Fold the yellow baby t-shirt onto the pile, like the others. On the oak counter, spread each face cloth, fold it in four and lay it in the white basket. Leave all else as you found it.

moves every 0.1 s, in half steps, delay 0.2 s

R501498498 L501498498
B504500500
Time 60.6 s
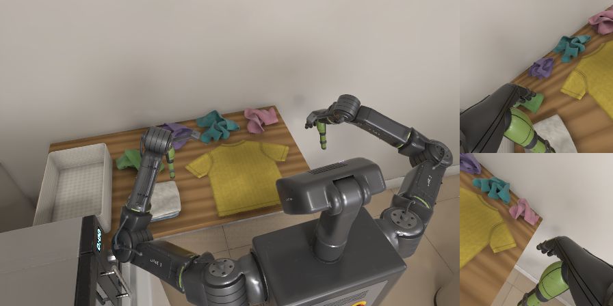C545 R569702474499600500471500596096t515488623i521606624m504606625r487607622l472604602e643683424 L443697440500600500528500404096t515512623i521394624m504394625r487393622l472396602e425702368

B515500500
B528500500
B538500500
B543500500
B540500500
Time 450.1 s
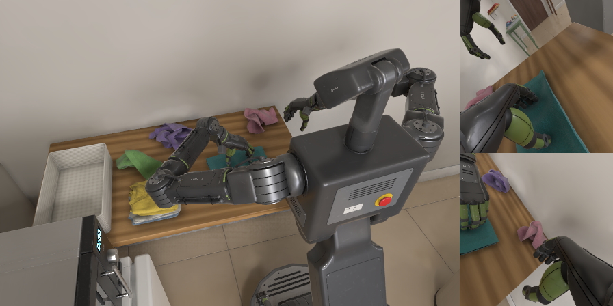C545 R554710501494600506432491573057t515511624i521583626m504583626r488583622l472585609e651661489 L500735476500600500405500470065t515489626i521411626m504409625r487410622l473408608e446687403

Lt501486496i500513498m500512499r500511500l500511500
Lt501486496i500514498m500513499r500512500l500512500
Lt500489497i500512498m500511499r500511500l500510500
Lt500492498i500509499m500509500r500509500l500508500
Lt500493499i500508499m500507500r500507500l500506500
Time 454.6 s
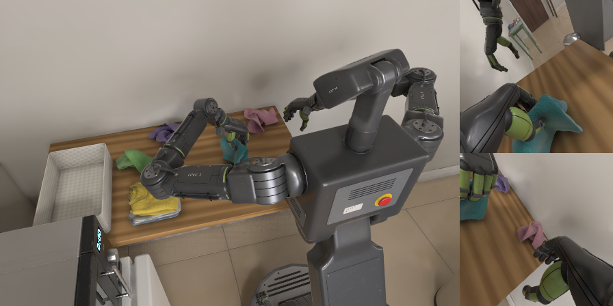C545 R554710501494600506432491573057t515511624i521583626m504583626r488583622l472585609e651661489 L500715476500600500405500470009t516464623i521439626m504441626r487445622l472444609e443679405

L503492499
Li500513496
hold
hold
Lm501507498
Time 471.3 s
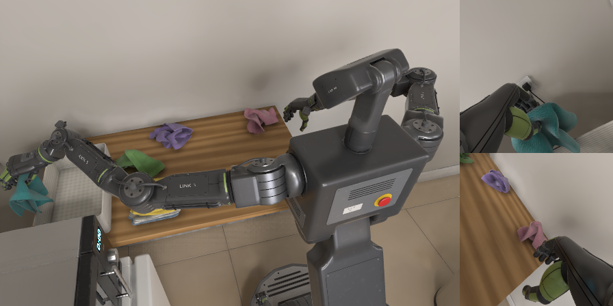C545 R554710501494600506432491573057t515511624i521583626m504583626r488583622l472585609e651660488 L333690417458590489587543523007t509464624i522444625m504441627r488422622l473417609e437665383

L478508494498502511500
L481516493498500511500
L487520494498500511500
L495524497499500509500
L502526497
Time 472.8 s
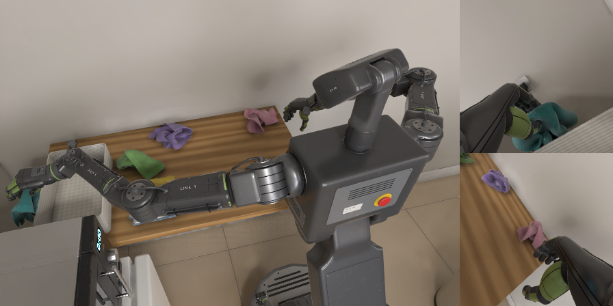C545 R554710501494600506432491573057t515511624i521583626m504583626r488583622l472585609e651660488 L332704417447584487581555520007t509463624i522443626m504440627r488422622l473417609e438670379

L532506505500500496500
L529508506501500494500
L527512505502500492500
L526514504501500494500
L525516501501500494500
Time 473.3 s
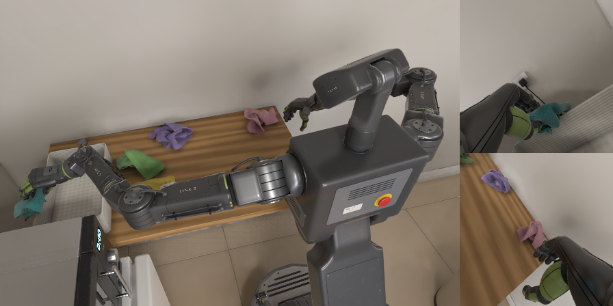C545 R554710501494600506432491573057t515511624i521583626m504583626r488583622l472585609e651660488 L340706419450586488583551520007t509464624i522443626m504440627r488422622l473417609e438668373

L524518503502500492500
L523518505501500494500
L515510502
hold
hold
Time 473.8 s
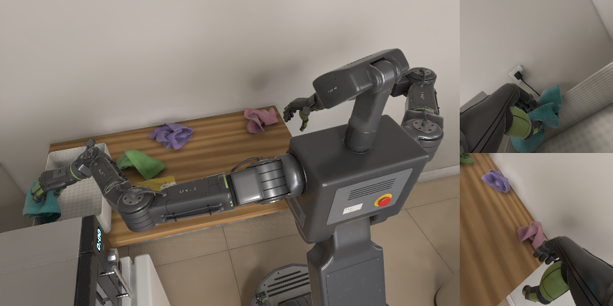C545 R554710501494600506432491573057t515511624i521583626m504583626r488583622l472585609e651660488 L346712420456589489586546521007t509464624i522443625m504440627r488422622l473417609e438667371

hold
hold
hold
L502494497
hold
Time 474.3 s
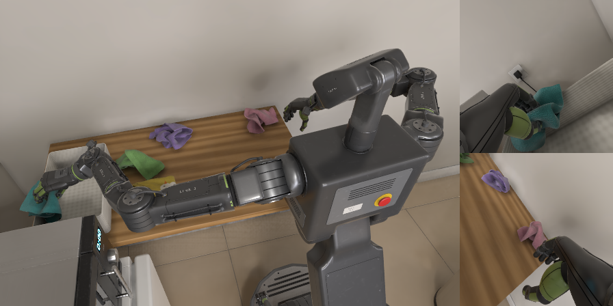C545 R554710501494600506432491573057t515511624i521583626m504583626r488583622l472585609e651660488 L347712420456589489587546521007t509464624i522443625m504440627r488422622l473417609e438667371

hold
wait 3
L509504501502500497500
L515512502502500492500
L515516502502500492500
L515516502502500492500
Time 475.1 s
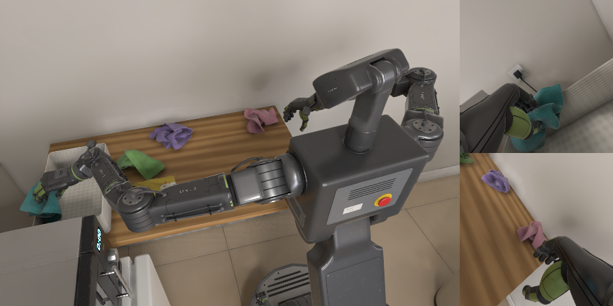C545 R554710501494600506432491573057t515511624i521583626m504583626r488583622l472585609e651660488 L347713420457590490587544521007t509464624i522443625m504441627r488422622l473417609e439667371

L517516503502500492500
L515514502501500491500
L515514502501500491500
L515514502504500490500
L517516503504500490500
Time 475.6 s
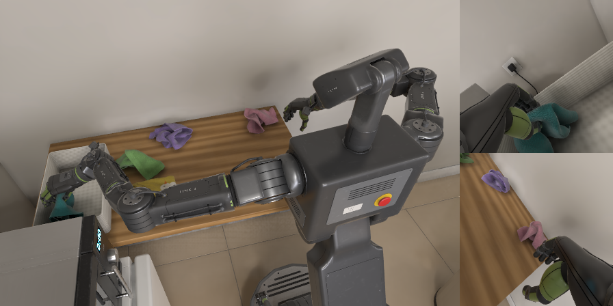C545 R554710501494600506432491573057t515511624i521583626m504583626r488583622l472585609e651660488 L351718421464593491590537522007t509464624i522444625m504441627r488422622l473417609e439667371

L515514502504500490500
L514514504502500489500
L514514504502498489500
L515516502502498489500
L515516502504500490500
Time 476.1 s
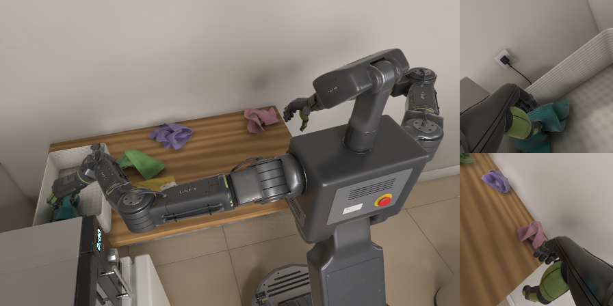C545 R554710501494600506432491573057t515511624i521583626m504583626r488583622l472585609e651660488 L355723422472596493593529522007t509464624i522444625m504441627r488422622l473417609e439668371

L515514502504500490500
L515514502503500488500
L515514502503500488500e498496508
L515514502504500490500e500500504
L509506501501500494500e502506504
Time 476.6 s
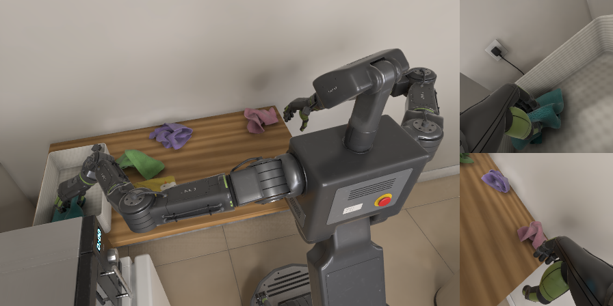C545 R554710501494600506432491573057t515511624i521583626m504583626r488583622l472585609e651660488 L359728424483599496596517523007t509465624i521445625m504442626r488422622l473417609e439669372

Le501506506
hold
hold
hold
L504486498501496503500
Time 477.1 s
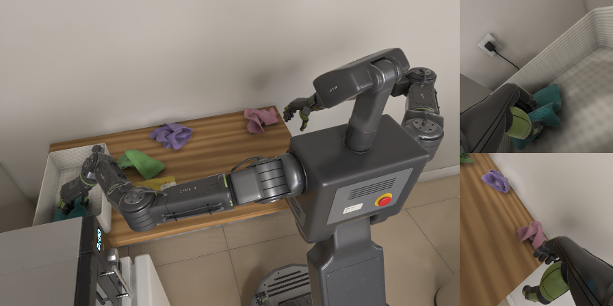C545 R554710501494600506432491573057t515511624i521583626m504583626r488583622l472585609e651660488 L360731424488599497596512523007t509465625i521445625m504442626r488422622l473417609e439669373

L504474498500492504500
L502468497499492506500
L502468497498492508500
L502468497498492508500
L502470497499490506500
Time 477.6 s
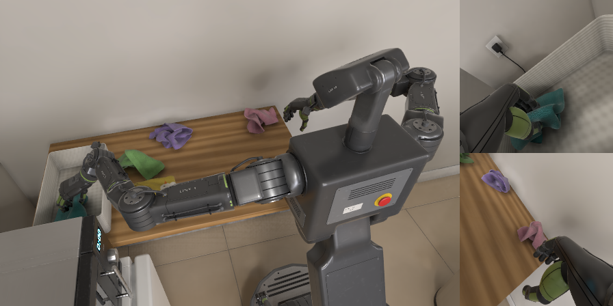C545 R554710501494600506432491573057t515511624i521583626m504583626r488583622l472585609e651660488 L360726424485599495595516528007t509465624i521445625m504442626r488422622l473417609e439668373

L500472496498490508500
L500472496498490508500
L497472493496490510500
L495472490496490510500
L493474489496490510500
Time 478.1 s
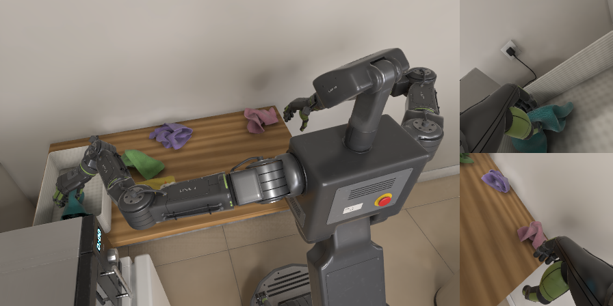C545 R554710501494600506432491573057t515511624i521583626m504583626r488583622l472585609e651660488 L359719423478597491590523536007t508465624i521445625m504441627r488422622l473417609e438668373

L493474489495490509500
L491474488495490509500
L489476484496490510500
L489480484496490510500
L491482485496490510500
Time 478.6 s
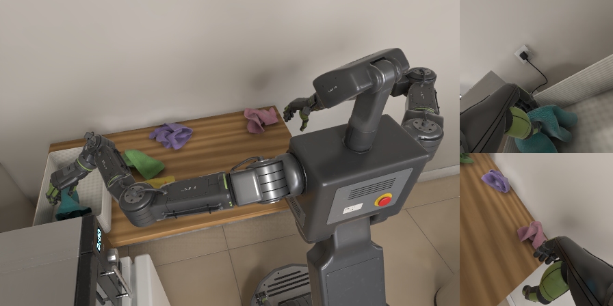C545 R554710501494600506432491573057t515511624i521583626m504583626r488583622l472585609e651660488 L357713421472595485585532542006t508464624i522445625m504441627r488422622l473417609e438669376

L488484485495490509500
L486488484495488509500
L487490483495488509500
L485490482495488509500
L484490481495488509500
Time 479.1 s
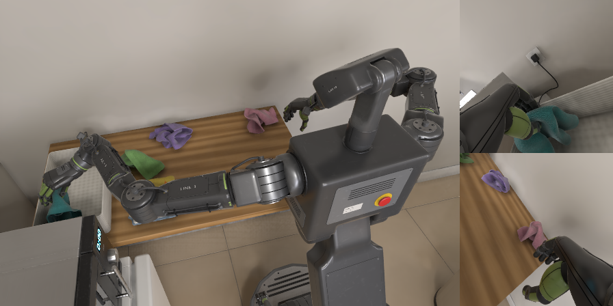C545 R554710501494600506432491573057t515511624i521583626m504583626r488583622l472585609e651660488 L352709416466592478578540549006t507464624i522445625m504441627r488422622l473417609e438670379

L485492482496490507500
L491494488497494505500
hold
hold
hold
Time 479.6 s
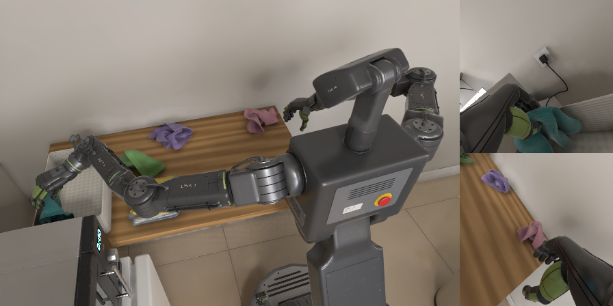C545 R554710501494600506432491573057t515511624i521583626m504583626r488583622l472585609e651660488 L347708412463588471570547554006t507464624i522445625m504441627r488422622l473417609e439672384

hold
hold
hold
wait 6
L500508493500496500500
L498518487500492500500
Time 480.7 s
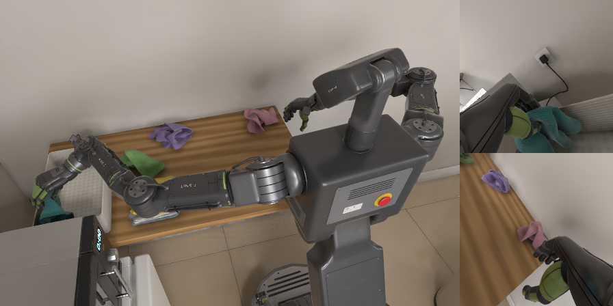C545 R554710501494600506432491573057t515511624i521583626m504583626r488583622l472585609e651660488 L347707412463588471570547554006t507464624i522445625m504441627r488422622l473417609e439672385

L499520490500492500500
L501518494502494501500
L502514497502494501500
L506512499
L509510505501496498500
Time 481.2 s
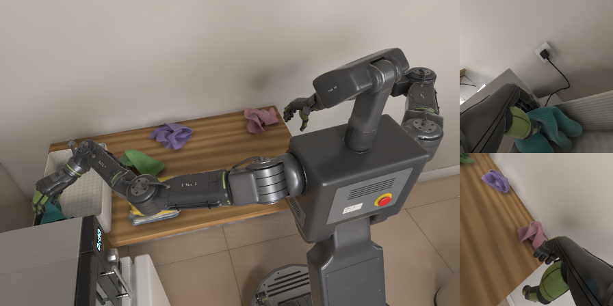C545 R554710501494600506432491573057t515511624i521583626m504583626r488583622l472585609e651660488 L347712410465589470567546557006t506464624i522445625m504441627r488422622l473417609e439674388

L512508512502498497500
L516506517504498498500
L517506518504498498500
L516506519505498496500
L516506519
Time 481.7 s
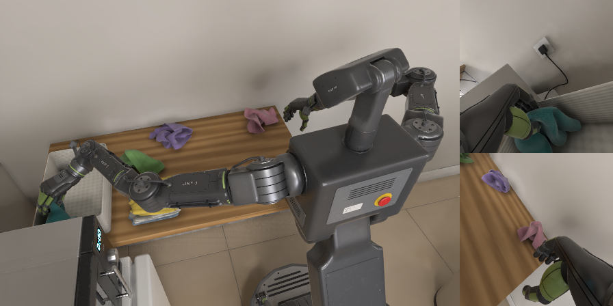C545 R554710501494600506432491573057t515511624i521583626m504583626r488583622l472585609e651660488 L348716413467590470567544560006t506464624i521445625m504441627r488422622l473417609e440676391

L516506519502500497500
L516506517503500495500
L514508516506500494500
L512508515506500494500
L511506516506500494500
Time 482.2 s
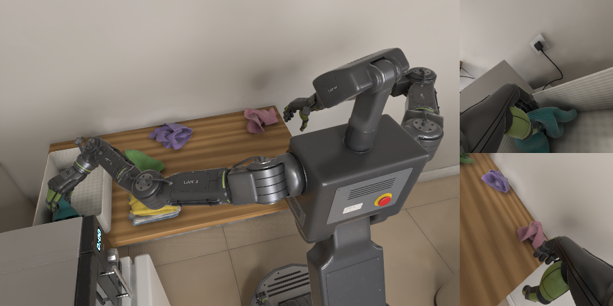C545 R554710501494600506432491573057t515511624i521583626m504583626r488583622l472585609e651660488 L352719419471592473568540562006t506464624i521445625m504441627r488422622l473417609e441677395

L511506516505500496500
L514508516505500496500
L514508516506502494500
L512508515506502494500
L510508513506500494500
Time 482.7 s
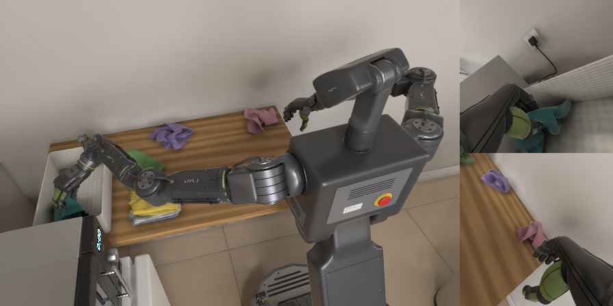C545 R554710501494600506432491573057t515511624i521583626m504583626r488583622l472585609e651660488 L355722424476594478570533563006t506464624i521445625m504441627r488422622l473417609e441678398

L509508515506502494500
L511508516506504494500
L510508513507504493500
L510510513508504491500
L510510513508504491500
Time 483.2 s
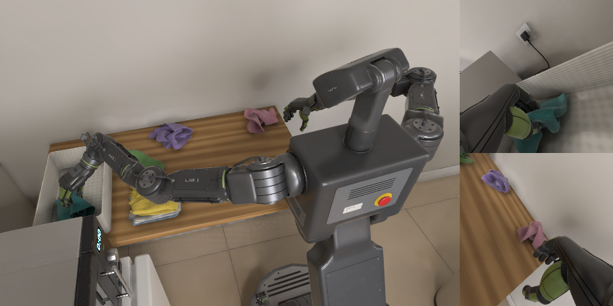C545 R554710501494600506432491573057t515511624i521583626m504583626r488583622l472585609e651660488 L357725429481597483573525563006t507464624i521445625m504441627r488422622l473417609e442678400

L509510512507504493500
L509512512507504493500e500496507
L509512512507506493500
L506504506
hold
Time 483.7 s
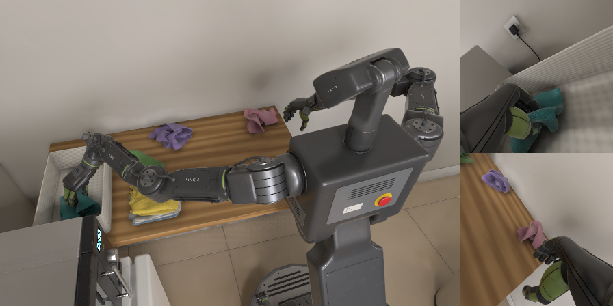C545 R554710501494600506432491573057t515511624i521583626m504583626r488583622l472585609e651660488 L359729433488599490577515561006t507465624i521446625m504442626r488422622l473417609e442678401

L504498500501500498500
hold
hold
L499470490499508502500
L496442483498516503500
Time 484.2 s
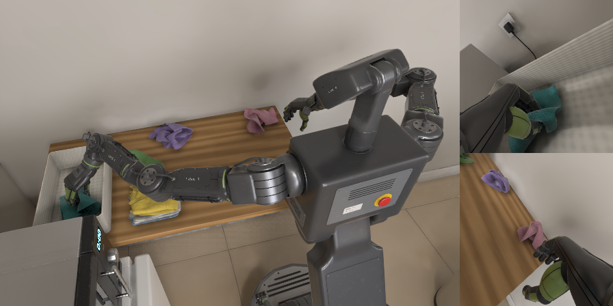C545 R554710501494600506432491573057t515511624i521583626m504583626r488583622l472585609e651661488 L360730434491599492579512560006t507465624i521446625m504442626r488422622l473417609e442678401

L494428480497518505500
L498428485499518506500
L501428491500518504500
L503426495499518502500
L506418499500518500500
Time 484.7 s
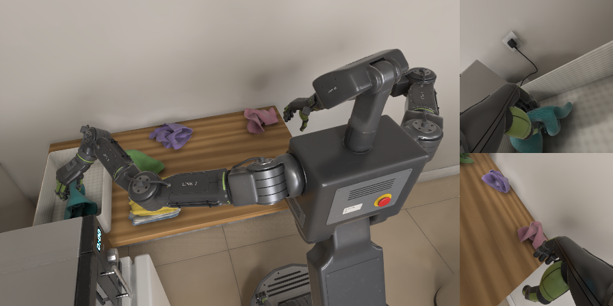C545 R554710501494600506432491573057t515511624i521583626m504583626r488583622l472585609e651661488 L358719432487599492585516551006t508465624i521445625m504442626r488422622l473417609e439674390

L507412500500518500500
L508414498500520500500
L510422499500520500500
L512440500500518500500
L512458503500520500500
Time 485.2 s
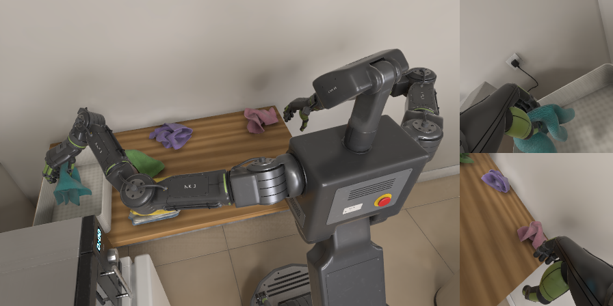C545 R554710501494600506432491573057t515511624i521583626m504583626r488583622l472585609e651661488 L359695431484599494593517533007t509465625i521445625m504442626r488422622l473417609e438667382

L514478504500524500500
L518490504500528500500
L524494507501530498500
L529494513501530498500
L533494518501530498500
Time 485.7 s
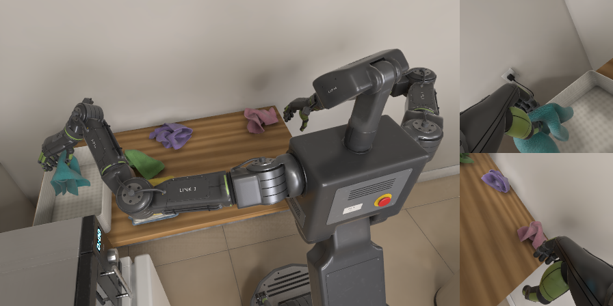C545 R554710501494600506432491573057t515511624i521583626m504583626r488583622l472585609e651661488 L362686432483599497598517512007t510465625i522444625m504442626r488422622l473417609e438663375

L537494520500530500500
L541494521500530500500
L545496523499530497500
L548496525499528497500
L549496528501528498500
